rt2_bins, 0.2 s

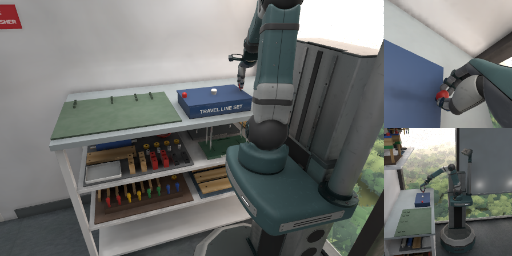R -89 -491 98, 1 -1 -100, -33 -94 0, 14, tips 15 32 124, 24 60 125, 6 61 126. Base. Camera 404 506 460, -21 -85 -49, -97 24 1

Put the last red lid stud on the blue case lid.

0 128 128 124 128 128 127 254 128 128 128 128 128 128 128 128 128 128 128 128
